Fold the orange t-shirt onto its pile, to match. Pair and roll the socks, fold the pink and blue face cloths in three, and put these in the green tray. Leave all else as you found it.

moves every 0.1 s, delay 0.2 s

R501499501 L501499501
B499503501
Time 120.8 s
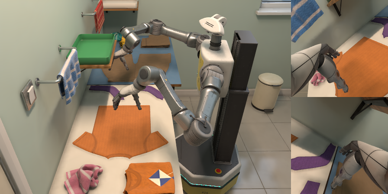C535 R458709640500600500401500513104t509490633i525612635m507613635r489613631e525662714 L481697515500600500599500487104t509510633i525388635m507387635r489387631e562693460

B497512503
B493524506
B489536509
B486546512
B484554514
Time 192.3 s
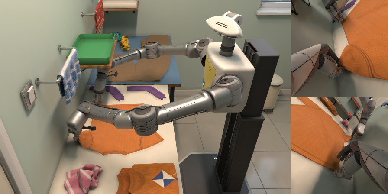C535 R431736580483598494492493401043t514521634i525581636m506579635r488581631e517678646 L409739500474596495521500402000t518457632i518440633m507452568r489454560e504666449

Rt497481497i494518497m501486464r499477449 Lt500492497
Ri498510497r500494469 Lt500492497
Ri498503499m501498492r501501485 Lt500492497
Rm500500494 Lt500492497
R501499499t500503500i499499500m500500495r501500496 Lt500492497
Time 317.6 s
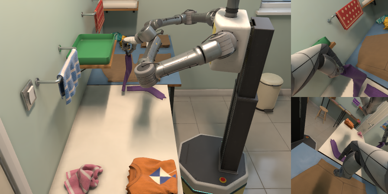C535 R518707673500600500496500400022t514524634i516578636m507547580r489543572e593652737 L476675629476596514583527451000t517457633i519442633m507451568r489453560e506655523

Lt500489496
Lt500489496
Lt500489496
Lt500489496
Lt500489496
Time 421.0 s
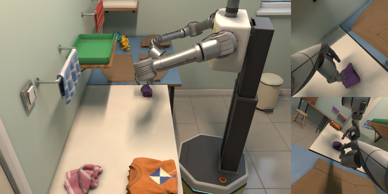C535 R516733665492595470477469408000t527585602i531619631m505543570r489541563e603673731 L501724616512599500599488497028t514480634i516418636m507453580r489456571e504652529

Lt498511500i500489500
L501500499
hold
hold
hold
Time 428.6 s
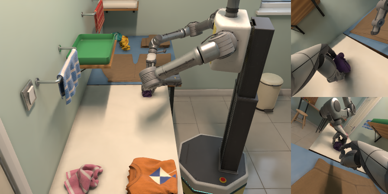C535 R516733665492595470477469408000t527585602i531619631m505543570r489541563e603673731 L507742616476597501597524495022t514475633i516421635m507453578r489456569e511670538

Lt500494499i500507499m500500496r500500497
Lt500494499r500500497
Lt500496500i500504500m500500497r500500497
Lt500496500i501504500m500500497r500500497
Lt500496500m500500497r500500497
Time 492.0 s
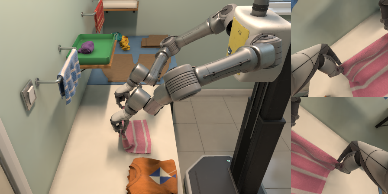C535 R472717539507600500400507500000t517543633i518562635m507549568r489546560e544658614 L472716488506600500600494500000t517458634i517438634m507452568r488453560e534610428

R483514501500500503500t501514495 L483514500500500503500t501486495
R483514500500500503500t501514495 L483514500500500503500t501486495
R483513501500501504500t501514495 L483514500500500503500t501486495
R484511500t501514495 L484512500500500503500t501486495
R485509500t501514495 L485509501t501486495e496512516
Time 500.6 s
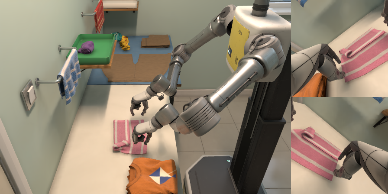C535 R493730540492600499401492491023t514523634i517578635m507547580r489543571e563675624 L497730482492600500600508503021t514475634i516423636m507453580r489456571e549633413

R502498501
hold
hold
R501500500
hold
R502500500
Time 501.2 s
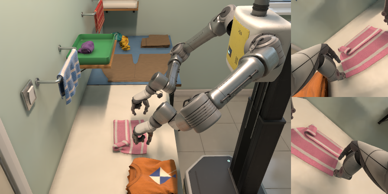C535 R495729541499600500400499491024t514523634i517579635m507547580r489543571e560673623 L499729481500600500600500500024t514477634i516421636m507453580r489456571e548628412

R502500500
R501500500
hold
hold
R491503498498498499500 L494502505499497506500
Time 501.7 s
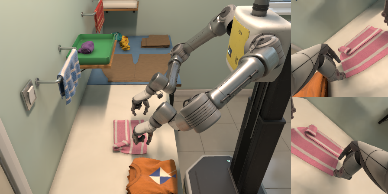C535 R495729540499600500400499491024t514523634i517579635m507547580r489543571e561673623 L499729481500600500600500501024t514477634i516421636m507453580r489456571e548628412

R481507496497497499500e490494494 L486505510498494511500
R475509495496497499500e488493492 L483507512497493514500
R475508494496497500500 L482506513497493515500
R476508494496496500500 L483506513498493515500
R476507495496496500500 L484506512498493515500e496526525
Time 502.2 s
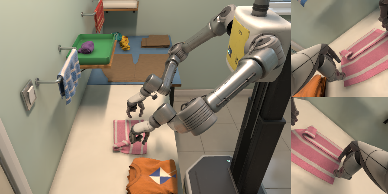C535 R487733538501600496401501487024t514523634i517579635m507547580r489543571e557671621 L492731485485599497598515508024t514477634i516421636m507453580r489456571e547635416

R477508495496497500500 L484506512498493515500
R476508495495497500500 L483507512498493515500
R476508495495497500500 L483507512498493514500
R478508494496497500500 L484506512498494514500
R486505496498498500500 L490504508498496509500
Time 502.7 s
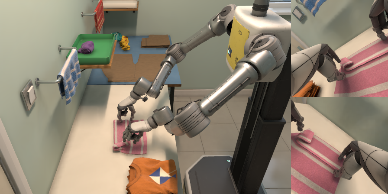C535 R474738535503599489402501481024t514523634i517579635m507547580r489543571e553669614 L482735491461591490589540520024t514477634i516421636m507453580r489456571e546649429

hold
R501498501
hold
hold
hold
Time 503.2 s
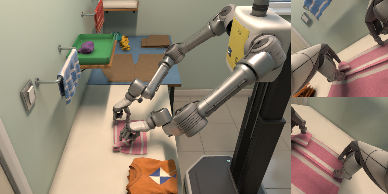C535 R469739533503599486402500479024t514523634i517579635m507547580r489543571e550668610 L478736493452587486584550523024t514477634i516421636m507453580r489456571e547656436

hold
R501499501
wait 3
R501501500
R501506500
R501508499
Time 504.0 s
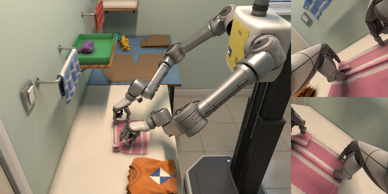C535 R469740534503599486402500479024t514523634i517579635m507547580r489543571e551668610 L478736493452587486584550523024t514477634i516421636m507453580r489456571e547656436

R501506500
R502503500
Ri499501500
R501501500
hold
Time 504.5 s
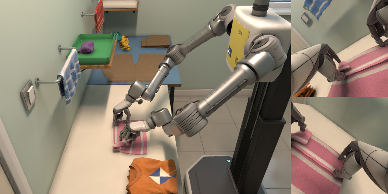C535 R469742533503599486402500479024t514523634i517579635m507547580r489543571e551669609 L478736493452587486584550523024t514477634i516421636m507453580r489456571e547656436

Rt500499501
hold
hold
Ri500502500
Rt500499500
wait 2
L499503500500500501500
Ri499502501 L497506500500501501500
L494505499e498500505
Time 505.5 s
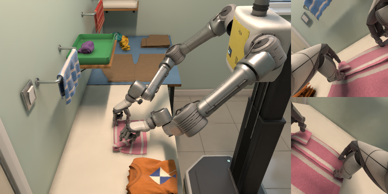C535 R469742533503599486402500479024t514523634i516579635m507547580r489543571e551669609 L478736493452587486584550523024t514477634i516421636m507453580r489456571e547656436

L492501497e496497504
L491499497
L490498497t500501500
L490498497
L491499497
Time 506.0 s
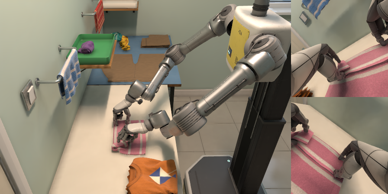C535 R469742533503599486402500479024t514523634i516579636m507547580r489543571e551669609 L474738492452586487584550522024t514477634i516421636m507453580r489456571e546656438

Ri500502500 L495499498
hold
Rt500498500
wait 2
Ri500503500 L502496502
Rt500498500 L504492504
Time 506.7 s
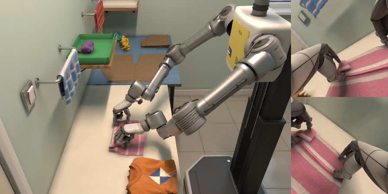C535 R469742533503599486402500479024t514522634i516579636m507547580r489543571e551669609 L470738491452586487584550522025t514478634i516421636m507453580r489456571e545656438

L504490505
L503491504501500500500
Ri499502500 L499493507502502499500e495494502
L493495510502505499500
L490495513502506498500
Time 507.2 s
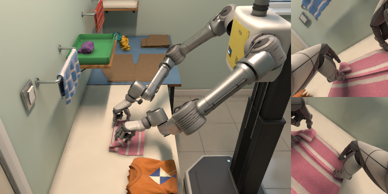C535 R469742533503599486402500479025t514522634i516579635m507547580r489543571e551669609 L472734493452587488584550522025t514478634i516421636m507453580r489456571e545654437

L490496512502507498500
Rt500499500 L491495512503507498500
L490496511503506498500
L489499508502505499500
Ri500501500 L488502504501504499500e495497507
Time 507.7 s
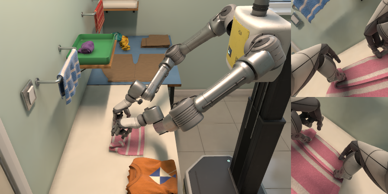C535 R469742533503599486402500479025t514522634i516579635m507547580r489543571e551669609 L466733499454589497588546515025t514478634i516421636m507453580r489456571e542651438

Rt500505500i501496500m500500499r500500499 L488504501500503499500
Rt500509499i501491499m500500496r500500497 L487504500500502498500
Rt501512498i502488498 L487505501500502498500
Rt501509499i501491499m500500496r500500497 L488504501501502499500
Rt500504500i500497500m500500497r500500497 L493507498
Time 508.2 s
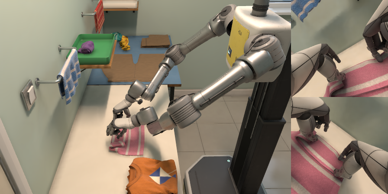C535 R469742533503599486402500479017t515527634i517574635m507547578r489543569e551669609 L459735501457590500590543510025t514478634i516421636m507453580r489456571e541649441

Rt499500501i499501501m500500497r500500497 L497509494500501500500
R502501500m500500497r500501497 L500506490e501502500
Rm500501498 L501502487e501498496
Rm500500501r500501500 L501499486
Rm500500503r500500502 L501499485
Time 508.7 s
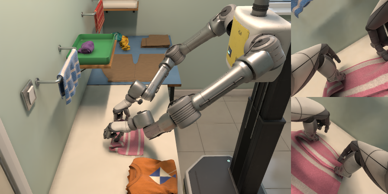C535 R469742533503599486402500479009t516533633i517569634m507547573r489544565e551670609 L456738499457590502590543508025t514478634i516421636m507453580r489456571e541651442

Rt499498501r500500503 L501499486
Rm500500503r500500503 L500499486
Ri499501501 L500499486
Rm500500502r500500502 L500498485
Rm500500502 L500498485e501496493
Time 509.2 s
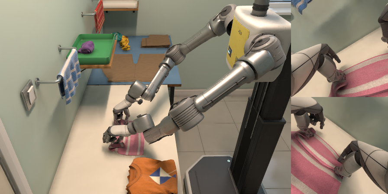C535 R469742533503599486402500479009t516533634i517569635m507547576r489544568e551669609 L456738491457590502590542508025t514478634i516421636m507453580r489456571e542650437

Rt500499500i499500500 L500498486e500495494
L500498491t500500499
Rr500499501
hold
hold
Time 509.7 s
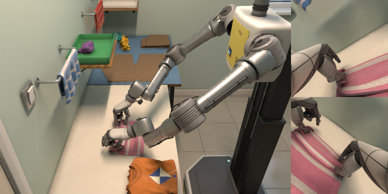C535 R469742533503599486402500478009t516533634i516570635m507547578r489544569e551669609 L456738485457590502590542508024t514477634i516421636m507453580r489456571e543648433

L501499494499498499500
L501499488499497498500
L501499485499496497500t500501501
L501499484499496497500
L501499484499496498500
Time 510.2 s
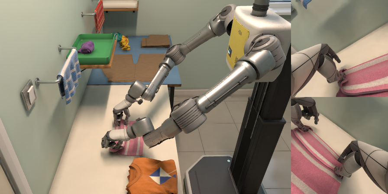C535 R469742533503599486402500478010t516532634i516570635m507547578r489543570e551669609 L456738482459591500591541511024t514477633i516421636m507453580r489456571e543647432

L501500483498496498500e499495498
L502500484498497497500
L501499483498496497500
Rm499500501 L502500482498496498500
L501499483498497498500
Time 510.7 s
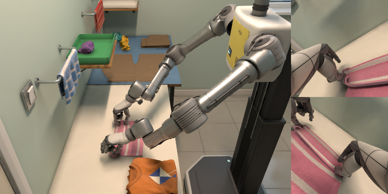C535 R469742533503599486402500478009t516533634i516570635m507547578r489543570e551669609 L457738474464593496592536517025t514478634i516421636m507453580r489456571e544645429

L501499490
hold
L501499501500500500500
hold
hold
hold
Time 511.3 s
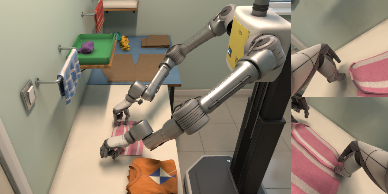C535 R469742533503599486402500479009t516533633i516570635m506546579r489543570e551669609 L457738468467594493592534520025t514478634i516421636m507453580r489456571e544644427

hold
R502502501 L500494501501501495500t501497500i500503500
L500488501503503491500t500496499i500504499
L500484502504504489500t501491498i501509498m500500498r500500498e491473495
L500485502504504488500t500498500i499503500m499500500r500500501
L499485501503504488500t500498501i499502501r500500501
L500487503503505488500t500498501i499501501
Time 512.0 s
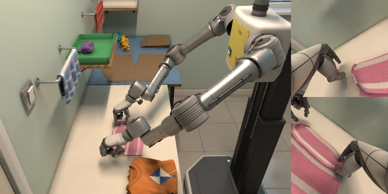C535 R469742533503599486402500479009t516533633i516570635m506546579r489543570e551670609 L457735468476597497596524517018t515474633i517426635m507453580r489456571e542637425

L499491511503504488500i500505500m500500501
L498496520503502487500t501495500i501506500
L498499526503502486500t501496500i501506500e479480534
L498500527503502487500t501496500i501506500e478482539
L498499526502502487500t501496500i500505500e481486540
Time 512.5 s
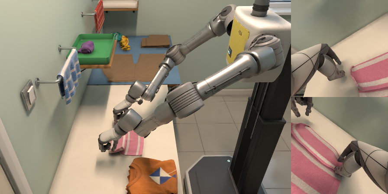C535 R469742533503599486402500479009t516533633i516570635m506547579r489543570e551670609 L457730472498600504599501512012t515470634i517430636m507453580r489456571e537625428

L498500525502502487500t501496500e485493539
L498505520502502488500t501496500e489503536
L499513514501502489500t500496499i500505498m500500499r500500499e493515534
R501502501 L500516511500502489500t500499500i500500499m500499500r500501500e497522533
L501516509500502490500i500499500m500499500e499527532
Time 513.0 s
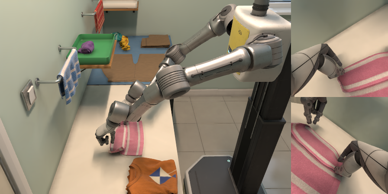C535 R469742533503599486402500479009t516533633i516570635m506547579r489543570e551670609 L456732485522597509597477507002t516463634i517437636m507453580r489456571e528619446

L503518504500502494500m500500501
L503518499m500501500
L503512497r500499500
hold
hold
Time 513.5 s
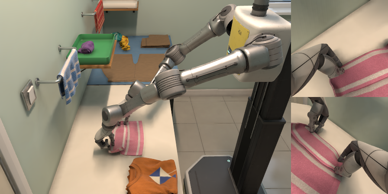C535 R469742533503599486402500479009t516533633i516569635m506547579r489543570e551670609 L457741488536593509593464503001t516462634i517437635m507453581r489457571e528630457

hold
hold
Li499498500
L503498500i499498501
hold
hold
